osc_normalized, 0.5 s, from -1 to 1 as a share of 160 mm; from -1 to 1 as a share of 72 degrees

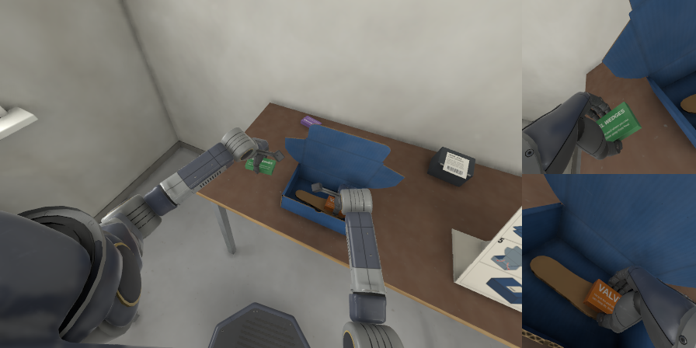R 554 -126 810, 0 0 -100, 99 -17 0, 47, tips 15 16 124, 21 78 126, 4 77 125, -12 77 122, -28 75 109. L 588 175 902, 5 0 -100, -100 4 -5, 50, tips 15 -13 124, 21 -78 125, 4 -78 125, -12 -79 122, -27 -75 109. Base. Camera 106 23 1481, 59 18 -79, 30 -96 0

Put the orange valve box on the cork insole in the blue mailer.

[-0.001, -0.006, 0.059, -0.003, -0.004, 0.000, -0.41, 0.001, -0.082, 0.001, 0.001, 0.070, -0.001, 0.000, 0.070, 0.001, 0.000, 0.078, 0.000, -0.002, 0.098, 0.000, 0.000, 0.000, 0.000, 0.000, 0.000, 0.000, 0.26, 0.000, 0.000, 0.000, 0.000, 0.000, 0.000, -0.001, -0.003, 0.006, 0.000, 0.000, 0.000, 0.000, 0.000, 0.000, 0.000, 0.000, 0.000]
